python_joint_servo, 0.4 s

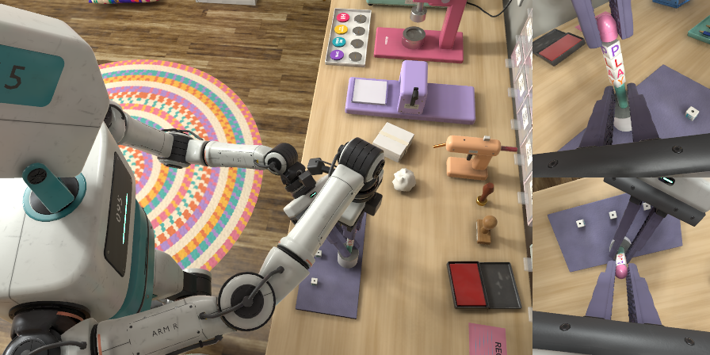R joints 86 -9 -70 41 -109 100 -95, 568 31 168, 0 0 -100, 62 79 0, 16. L joints 21 19 -24 97 -125 55 -32, 567 31 69, 51 -70 -51, -81 -59 0, 18. Torso joints 332. Base. Camera 426 -428 1111, -3 55 -84, 99 -9 -9
right.servo_j([1.495, -0.158, -1.214, 0.709, -1.905, 1.749, -1.651])
right.gripper.move(0.016)
left.servo_j([0.362, 0.324, -0.419, 1.695, -2.183, 0.968, -0.561])
left.gripper.move(0.018)
torso.move(0.332)
base.move(0.000, 0.000, 0.000)

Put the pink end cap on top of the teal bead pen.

right.servo_j([1.493, -0.156, -1.211, 0.712, -1.902, 1.749, -1.638])
right.gripper.move(0.000)
left.servo_j([0.363, 0.324, -0.418, 1.693, -2.182, 0.969, -0.562])
left.gripper.move(0.000)
